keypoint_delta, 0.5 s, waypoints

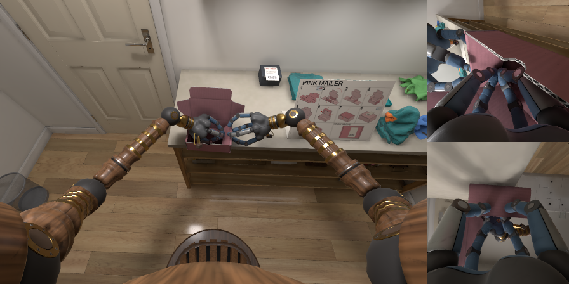R 96 778 541, -86 50 9, -40 -56 -72, 50, tips 0 -35 179, 35 0 179, 0 34 179, -35 0 179. L 37 826 556, 78 63 8, -36 55 -75, 1, tips 0 10 179, 9 -1 179, -1 -11 180, -10 1 180. Base. Head 0 58. Camera 1678, 0 85 53, 100 0 0

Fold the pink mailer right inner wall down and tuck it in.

R497501500501502503498497496t500500500i500501500m500500500r499500500 L516506495502498504498503498t500477485i467501475m502535474r535499474 B500500500
